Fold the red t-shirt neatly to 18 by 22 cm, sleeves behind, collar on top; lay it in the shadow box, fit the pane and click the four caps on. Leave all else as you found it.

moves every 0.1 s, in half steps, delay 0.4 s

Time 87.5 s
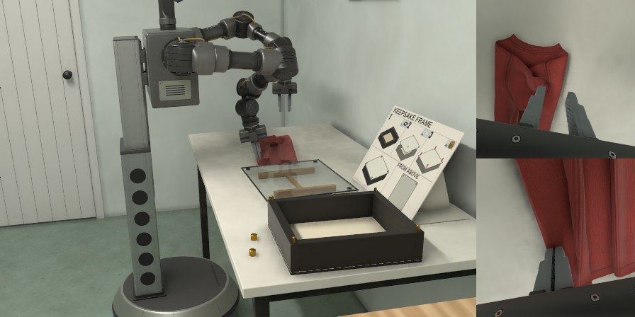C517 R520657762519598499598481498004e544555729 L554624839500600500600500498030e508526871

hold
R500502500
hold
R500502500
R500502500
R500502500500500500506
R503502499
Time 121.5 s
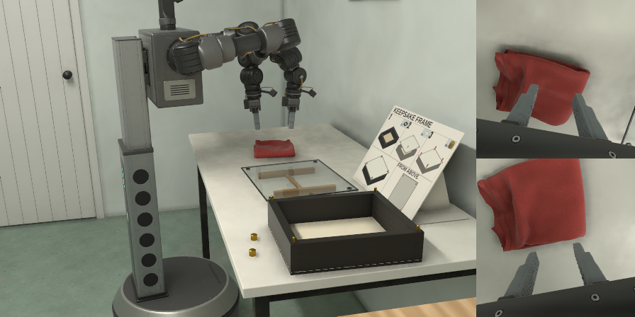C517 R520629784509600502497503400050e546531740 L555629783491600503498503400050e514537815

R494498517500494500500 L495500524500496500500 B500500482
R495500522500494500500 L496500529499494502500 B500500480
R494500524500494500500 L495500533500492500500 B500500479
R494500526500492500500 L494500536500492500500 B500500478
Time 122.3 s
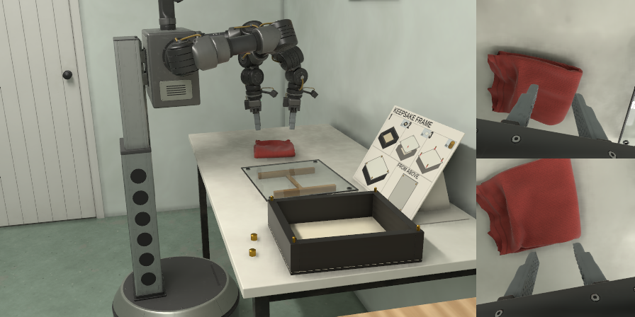C517 R521629781509600502494502400050e541532733 L555629778491600504494503400050e521535816

R492500533500490500500 L492500546500490500500 B500500476
R492500533500490500500 L491500545500490500500 B500500477
R492498535500490500500 L493500548500490500500e500488544 B500500478
R491500535500490500500 L492498546499490502500e500488541 B500500479
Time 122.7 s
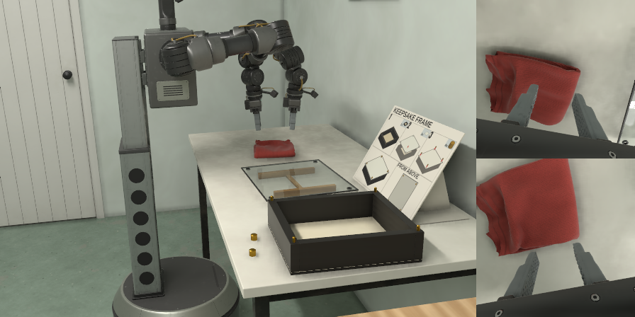C517 R521629780509600502494502400050e539532731 L556629777491600503494503400050e524535818

R492500531500490500500 L494498544500490502500e500492543 B500500480
R493500529500492500500 L493500539500492500500e501502541 B500500482
R494498527500492500500 L494500538500492500500 B500500485
R493500527500492500500 L493500535500492500500 B500500487
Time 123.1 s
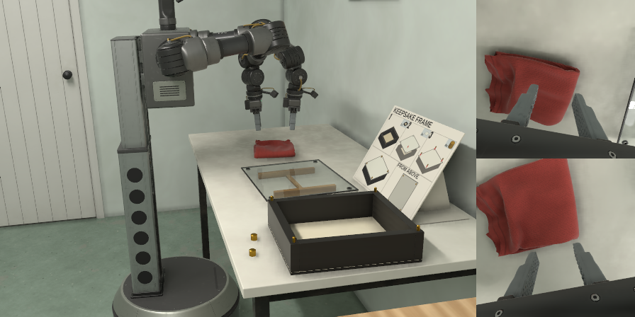C517 R521629780509600502494503400050e535532728 L556629777492600503494503400050e529534821

R494500523500494500500 L494500533500494500500 B500500490
R494500519500494500500 L495500528500494500500 B500500492
R495498515 L496500522 B500500495
R496500512500496498500 L497500516500496500500
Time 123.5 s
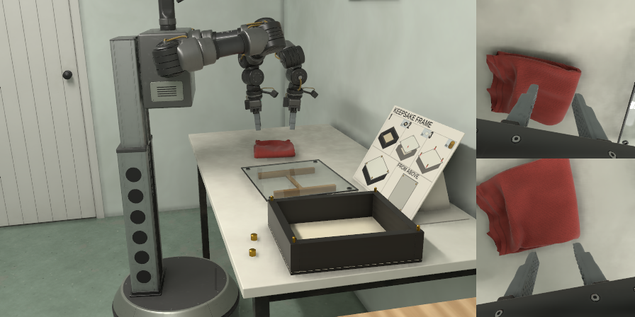C517 R521629780509600502494502400050e531533728 L556629778491600503494503400050e532533823

R498500510 L498500514
R499500508500496500500 L496500510500498500500
R499498506 L497500508
hold
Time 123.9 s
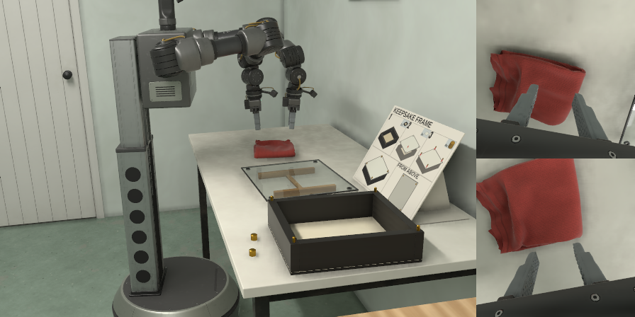C517 R520629782509600502496502400050e529533729 L555629781491600503496503400050e534533827

R500500500
hold
hold
R500502490 L498504489
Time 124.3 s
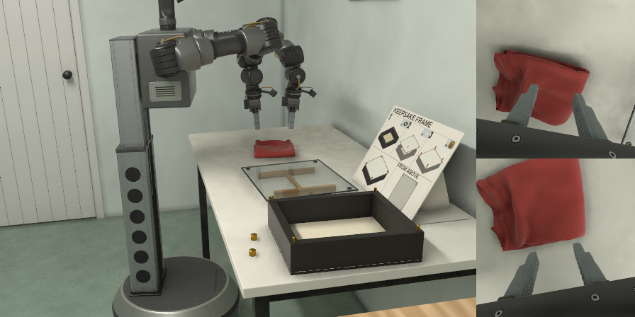C517 R520629784509600502498502400050e528533730 L555629783491600503497503400050e534533829

R499508480502500498500 L495508479502500500500
R501514468504502499500 L497512469
R500518462506500501500 L498516461504500501500
R501522458504500501500 L499524459504500499500
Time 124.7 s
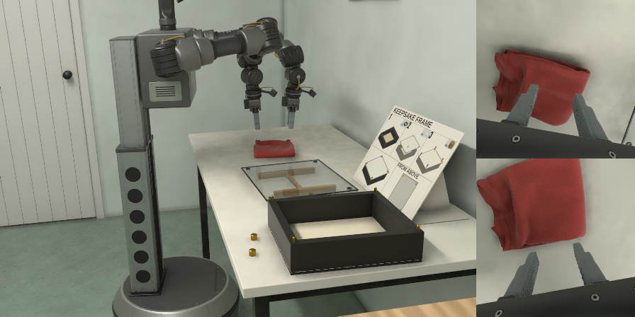C517 R520629783509600502498502400050e529533730 L554629783491600503498503400050e534533829

R498528461504500501500 L499528459506500499500
R498534465504500499500 L500534465506500499500
R499538469506500499500 L499538469506500499500
R499544471506500499500 L498544473506500499500
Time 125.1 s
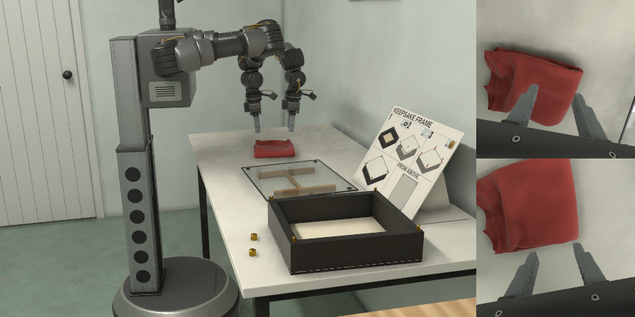C517 R520632778509599505498505400050e531534725 L554632777491599505498504400050e534535823

R500550476508500501500 L498550477506500499500
R501552482506500501500 L501552484
R500550490 L500550490504500501500
R498546498 L501546496
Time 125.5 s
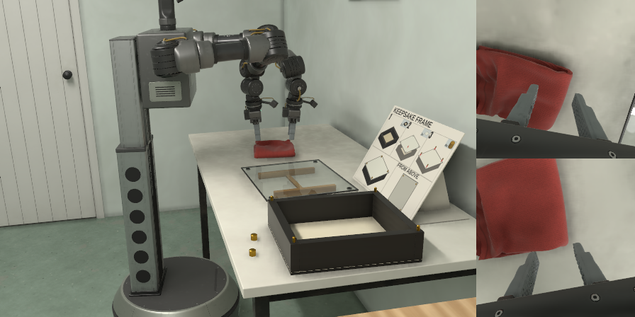C517 R520638771510599508498508400050e533539717 L554638770491599509498509400050e534540813

R498540500 L500540500
R500534502 L500534500
R500526500 L500526500
R500516500 L500516500
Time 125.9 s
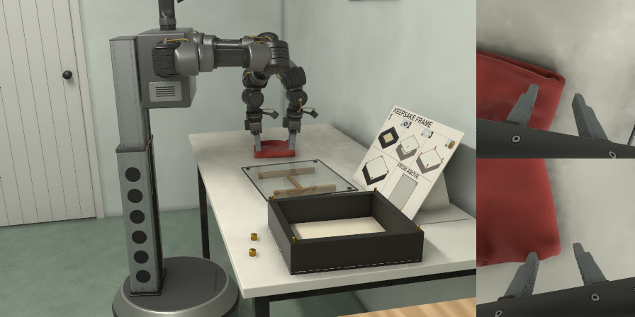C517 R520649768509599511498511401050e535550712 L554649767491599512498512401050e533549804

hold
L500500500
hold
hold
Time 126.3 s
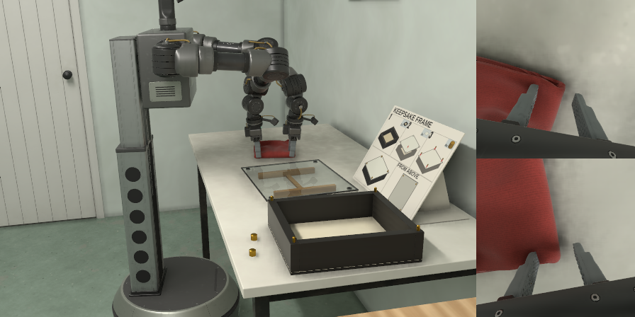C517 R520655768509599511498511401050e534555712 L554655767491599512498512401050e532554802

R500500500
R500504500 L500504500
R500506500 L500506502
R500506500 L498508502
R500504500 L500506502
R500506502 L498508500
R500506502 L500508500
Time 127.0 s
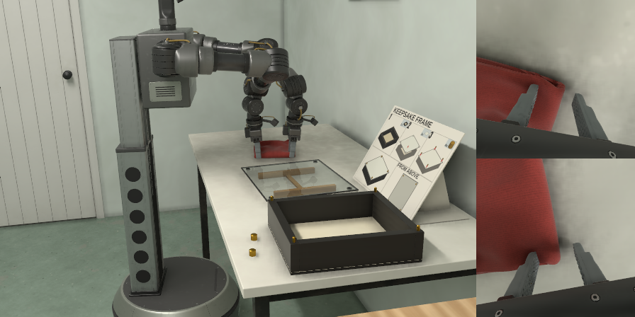C517 R520655768509599511498511401050e534555712 L554655767491599512498512401050e532554802

R500506500 L498508500
R502504502502500500493 L499506504500500500493
R501504504 L499504506
R501502508500500500487 L501502508500500500490
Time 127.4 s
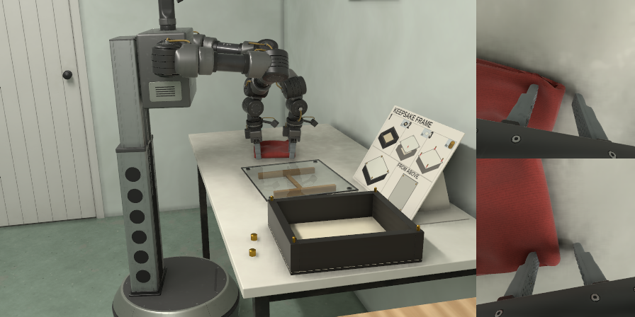C517 R520656768509599511498511401050e534556712 L554656767491599512498512401050e532555802

R501500508 L501502508
R501500508500500500493 L501502508498500500490
R501500508 L500504510500500500490
R500502510500500500490 L500504510500500500493
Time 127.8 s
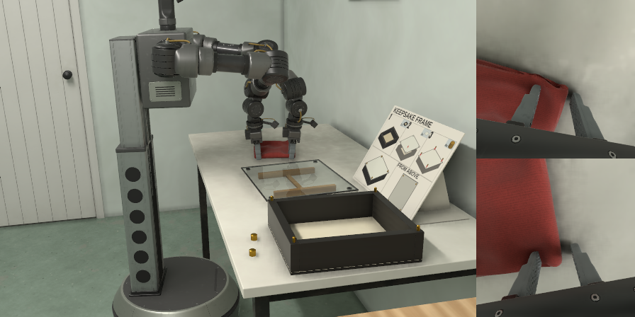C517 R520657769509599512498512401037e534557712 L554657768491599512498512401037e532555803

R500502510500500500490 L498506510
R500504510500500500494 L500506510498500500493
R500504510 L500506510
R500504510500500500493 L500506510500500500492
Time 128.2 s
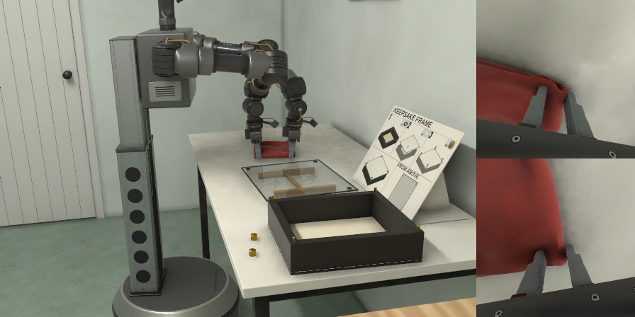C517 R520657770509599512498512401030e534557713 L554657770491599512498512401026e532555804

R501504508500500500492 L500506510500500500492
L501506508500500500495
hold
R500506502
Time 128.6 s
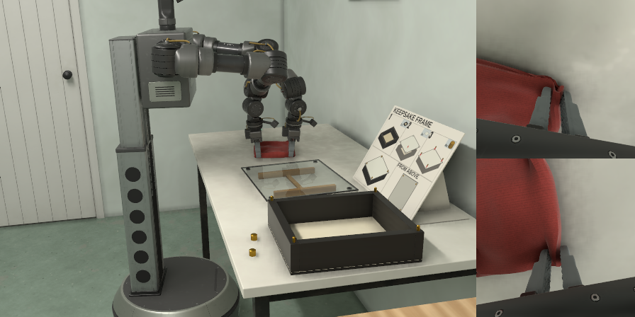C517 R520657772509599512498512401015e533557715 L554657771491599512498512401015e533555806

hold
hold
hold
R500506500 L500506502
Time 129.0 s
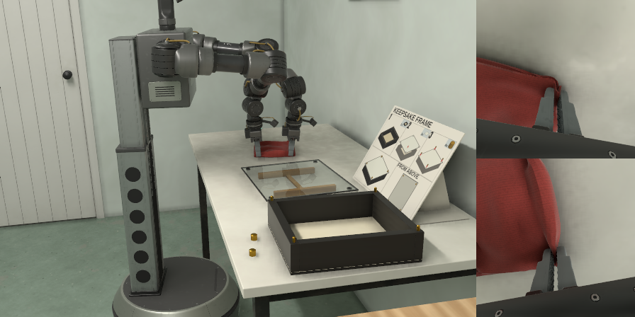C517 R520657773510599512498512401007e533557716 L554657772492599512498512401007e533554807

hold
hold
hold
hold
hold
hold
hold
hold
hold
hold
hold
hold
hold
hold
hold
hold
hold
hold
hold
L500508502
hold
hold
L500506502
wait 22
R500500500498500502500 L501500504
R500492500496500501500 L501490504500500502500
R500482502 L501480506
R499474504 L501472504
R500466502498500500500 L501466504498500500500
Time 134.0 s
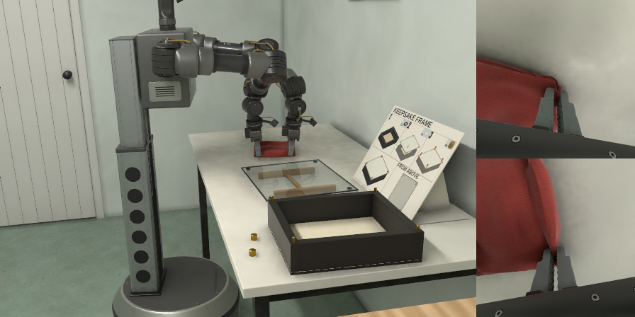C517 R520657773510599512498512401007e533557716 L554657772492599512498512401007e533554807

R500462502 L500462502
R499458504498500502500 L499458504498500500500
R499456506496500501500 L499456504496500499500
R501452506 L501454506
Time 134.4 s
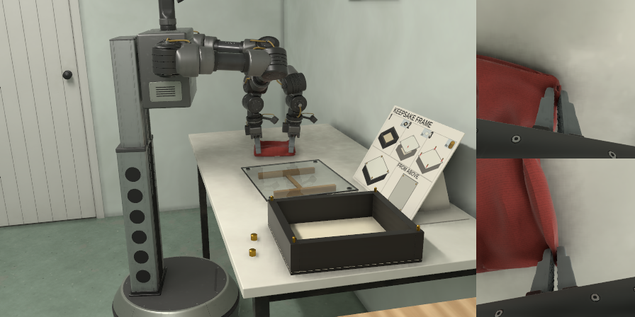C517 R520653773509599510497510401007e533554717 L554653773491599511498511401007e533552809

R501450506496500499500 L501450506496500501500
R499448506496500499500 L499448506496500501500
R499446508494500501500 L499446508496500501500
R500446510 L499444508496500499500
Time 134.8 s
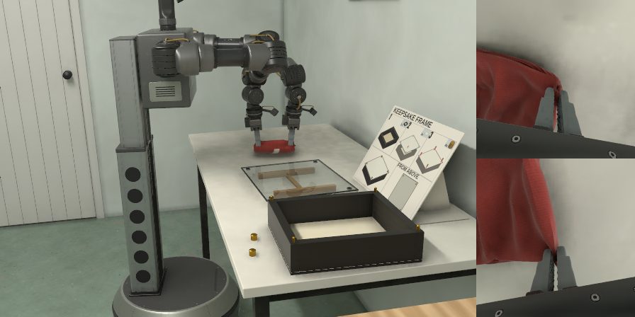C517 R520645774509599508498509400007e533548718 L554645774491599509498509400007e534546813

R500444510494500501500 L501444508496500499500
R499444508 L501444506496500501500
R499444506496500499500e490450511 L501444506496500501500
R499446504496500499500e488448510 L501444506
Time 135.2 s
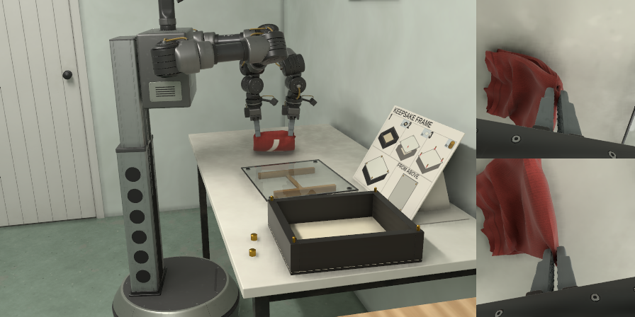C517 R520635775509599505498506400007e533540720 L554635775491599507498507400007e534539818

R499446504e484440510 L499446504498500500500e492450513
R499446506e483436507 L499446504498500500500e489442506
R499448504498500502500e483440505 L500446502498500500500e487446506
R500450502 L500450502498500502500e489458508
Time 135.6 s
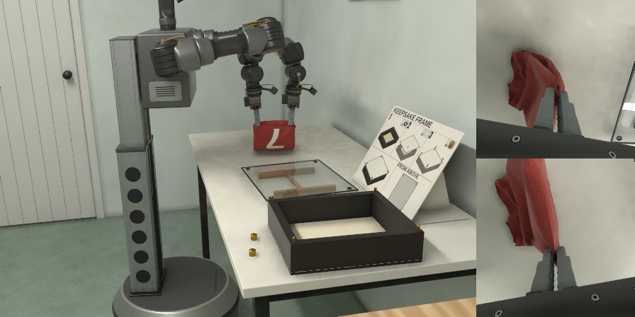C517 R520623777509600502498503400007e531529723 L554623776491600504497503400007e534530824

R502454502498500502500 L500454502498500502500
R502456502 L502456502
R500460502498500500500 L502458500498500500500
R500464502 L500464500
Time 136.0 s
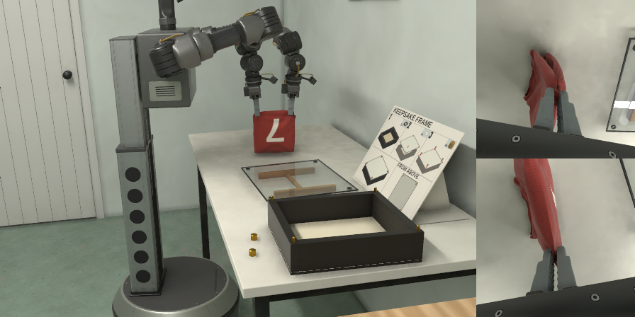C517 R520614778509600501497501400007e528520724 L554613777491600502497502400007e532522825

R500468502498500500500 L498468502e489470502
R500472500 L498474502e488466498
R500478500e488472500 L500476500e488470496
R500486500 Le494486499
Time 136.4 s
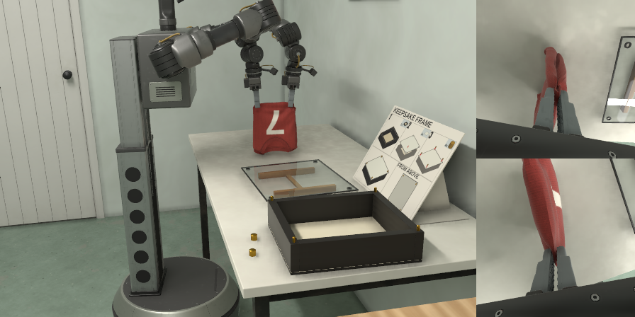C517 R520605778509600500497500400007e526513723 L554605777491600501497501400007e530516826

R500494500
L500500500
hold
hold
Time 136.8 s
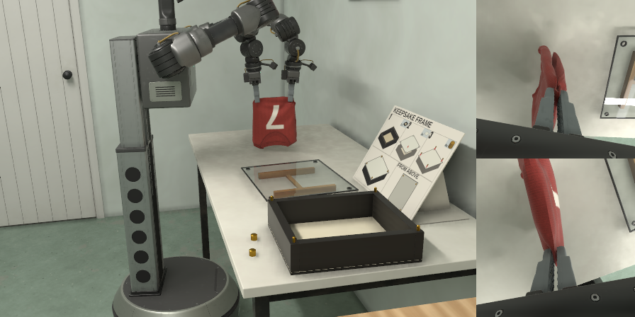C517 R520600778509600499497499400007e524509723 L554600777491600501497501400007e528511826

hold
hold
hold
hold
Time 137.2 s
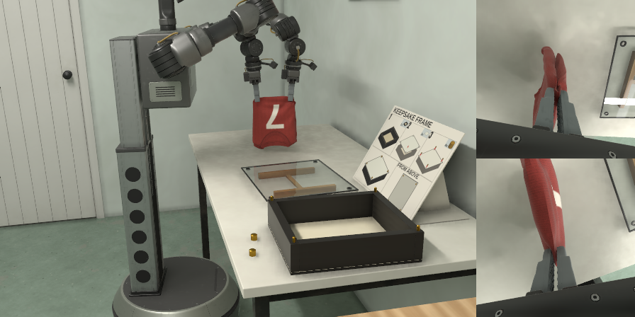C517 R520600778509600499497499400007e524508723 L554600777491600501497501400007e528510826

hold
hold
hold
hold
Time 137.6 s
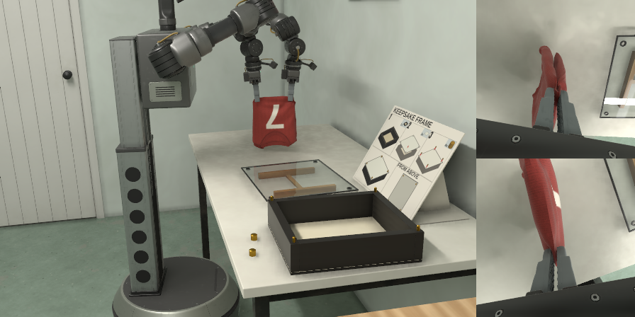C517 R520600778509600499497500400007e524508723 L554600777491600501497501400007e528510826

hold
hold
hold
hold
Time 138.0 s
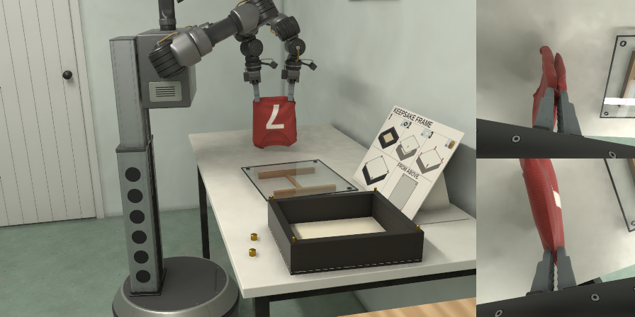C517 R520600778509600499497500400007e524508723 L554600777491600501497501400007e528510826

hold
hold
R499500494500494500500 L500498502498494500500
R498500489500490500500 L500498502498490500500
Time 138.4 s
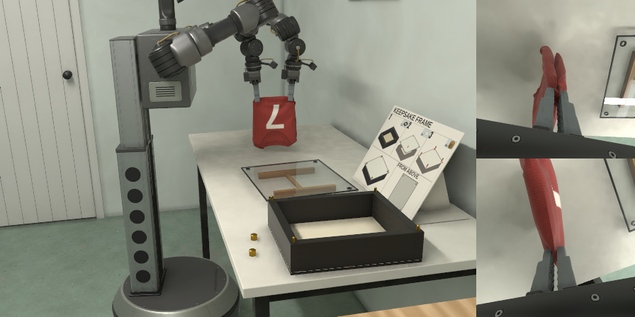C517 R520600778509600499497499400007e524508723 L554600777491600501497501400007e528510826

R498500486502486498500 L497498504498486500500
R499498484502482498500 L495500503498484500500
R499498482500480500500 L495498505500480500500
R497498479500478502500 L495498505500478500500
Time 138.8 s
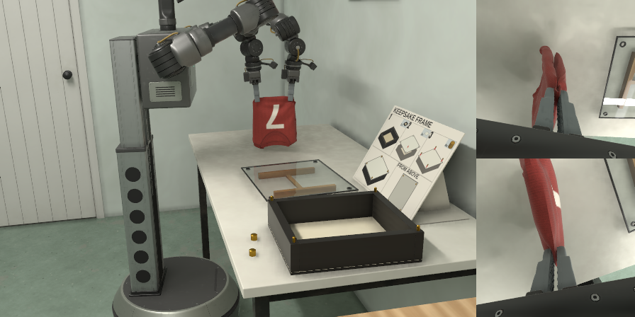C517 R520600778509600499500499400007e524508723 L554600778491600500500500400007e528510826

R497500479500476500500 L495498507500476500500
R500498478500474500500 L495500507500474500500
R500498476500472500500 L493498507500472500500
R502498474500472500500 L493498507500470500500
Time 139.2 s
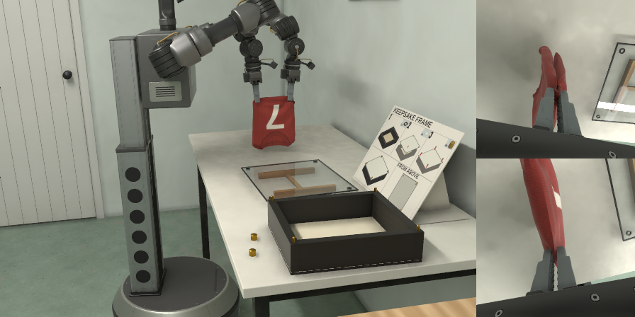C517 R520600774509600501513500401007e525507718 L553600778491600498513500401007e528511830

R502498474500470500500 L491498507500470500500
R503498472500468500500 L489498506500468500500
R503498472500468500500 L487498506500468502500
R505498470500468500500 L487498508500466502500e497498520
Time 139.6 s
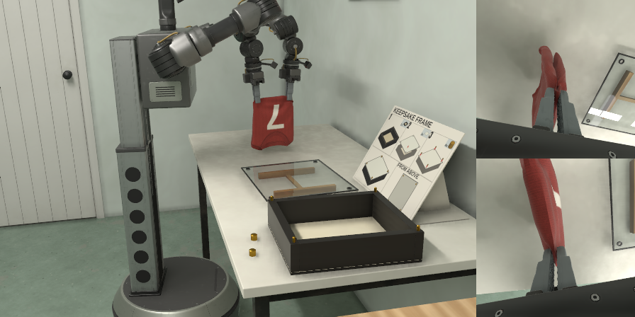C517 R520600770509600503529500404007e525506714 L552599780492600497528499404007e528512833

R506498473500466500500 L485498506500466500500e493488517
R509498471500464500500 L485498506500464500500e491484517
R509498471500464500500 L481498505500464500500e493492517
R509498471500464500500 L481498505500462500500e495496517
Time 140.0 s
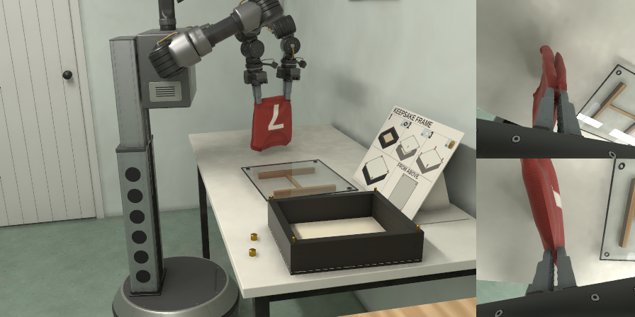C517 R521599765508600505548500412006e526506708 L550599781492600495548500412007e528513837

R510498473500464500500 L479498503500462500500e499504518
R512498474500462500500 L479498503500462502500
R512500474500462500500 L479498503500464502500
R514500476500462500500e497494471 L478498500500464500500
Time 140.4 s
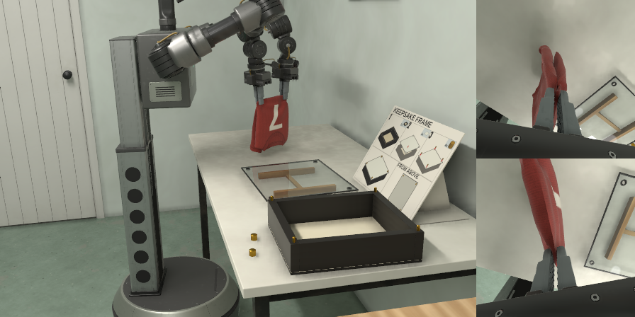C517 R522599759507600506567500426006e527505701 L547599782493600493567500426007e527511840

R514498478500464500500e496494473 L476498498500462500500
R514496478500464500500 L476498498500462500500
R513498480500464500500 L476498498500464500500
R515498480500464500500 L476498496500464500500
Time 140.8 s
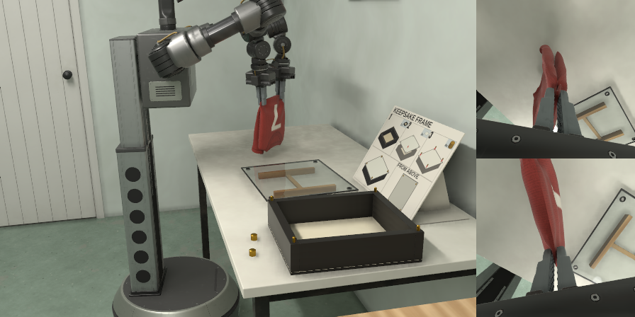C517 R525599754505600508585500448006e527505692 L543599783495600492585500447007e527512844

R517498483500466500500 L477498494500464502500
R517498484500466500500 L475498494500464502500
R514498486500466500500 L477498492500468500500
R514498488498466500500 L477498492502468500500
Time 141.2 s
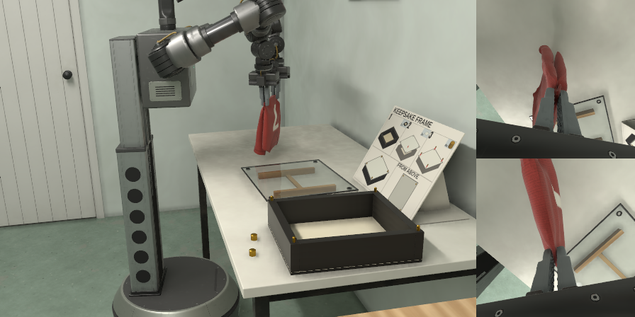C517 R528599750503600509595500470006e527505687 L538598782497600491595500469007e527513846

R514498488498470500500 L477498490502470500500
R514498490500472500500 L479498491500470500500
R511500492500472500500 L479500491500472500500e499494494
R511500492500472500500 L481500491500472500500e499492492
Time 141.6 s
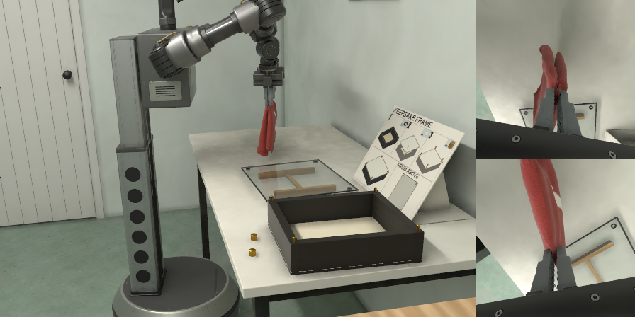C517 R531598747501600509600500492006e527505684 L534598781499600490600500492007e527514846

R511498494500474500500 L481498491500474500500
R511498494500478500500 L483498491500476500500
R509498495500480500500 L483498491500478502500
R509498497500482500500 L487498492500482502500
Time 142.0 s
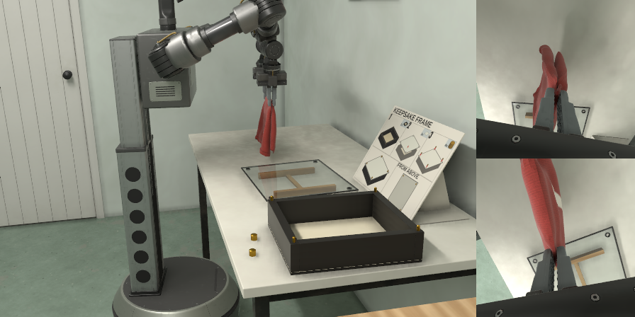C517 R533598745499600509599500512006e526505683 L530598779501600491599500511007e527513844

R509498497500482500500 L489498492500484500500
R506500499500484500500 L491500492500486500500
L493500495500490500500
hold
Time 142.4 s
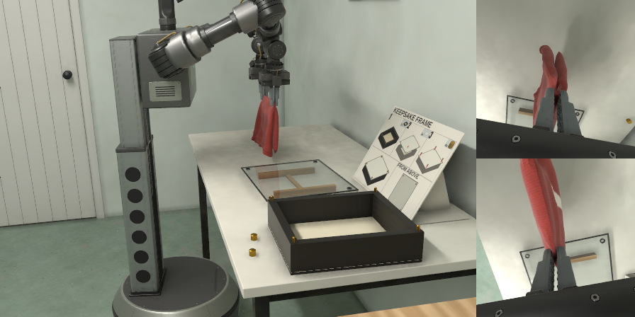C517 R535598744497600509597500525006e526504682 L527598777502600491597501526006e527512842

hold
hold
hold
R500492498e496486501 L500492500
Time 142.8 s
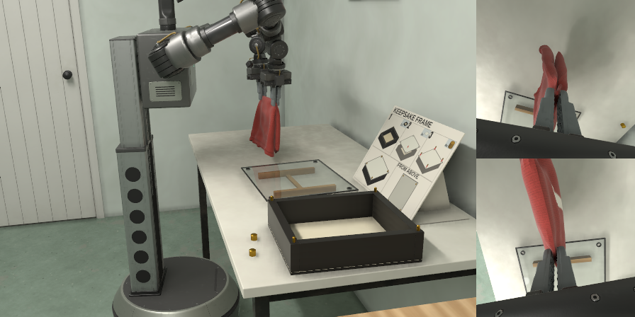C517 R536598744497600508595500532006e526504682 L525598776503600491595501532006e527512841

R500478498e496472501 L500478500e498478500
R500460500e496458499 L500462500e498460500
R498446502e498452498 L498448502e498448502
R498444500e498448498 L498444502e498446502
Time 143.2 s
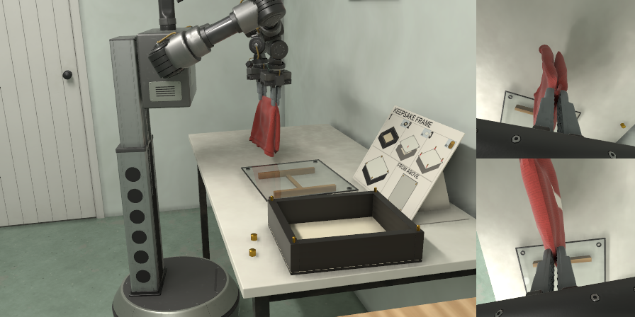C517 R536598744497600508595500532006e526504682 L525598776502600491595501532006e527512841

R500446500e498448500 L500446500e498448500
R500452500e498452500 L500452500e500452498
R500456500e500456500 L500456500e500456498
R500456500e500456500 L500454500e500456500
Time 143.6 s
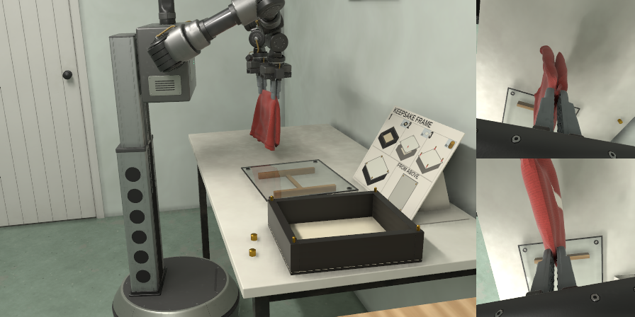C517 R536588744497600509595500532006e525495682 L525588776503600491595501532006e527503841

R500458500e500456500 L500456500e502458498
R500468500e504462501 L500468500e505464497
R498484500 L498484500
hold
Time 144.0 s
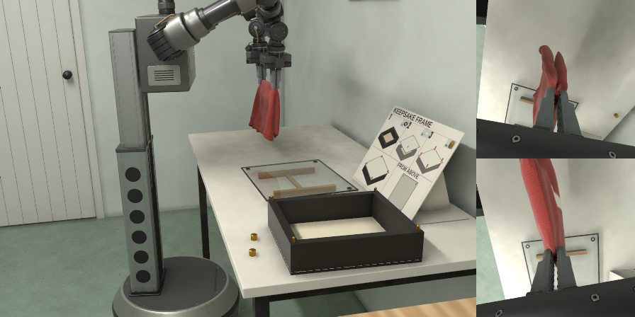C517 R536580744497600509595500532006e525488682 L525580776502600491595501532006e527496841

hold
L502498500
hold
hold
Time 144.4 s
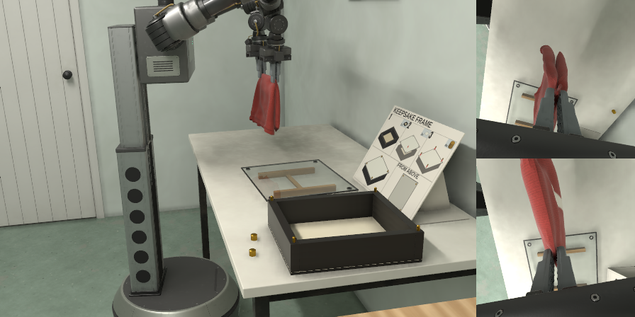C517 R536576744497600508595500532006e526481682 L525575776503600491595501532006e527490841

R500498500
hold
hold
hold
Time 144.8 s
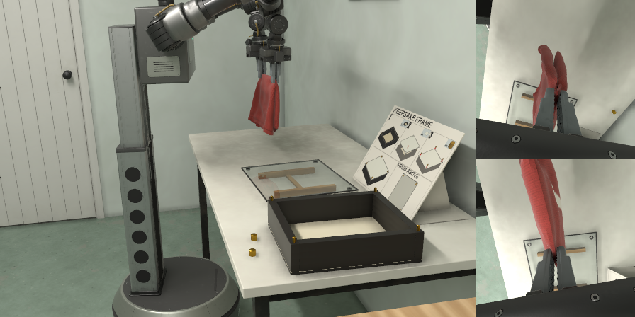C517 R536575744497600508595500532006e526481682 L525575776502600491595501532006e527490841

hold
B498500495
B492500485
B484500471
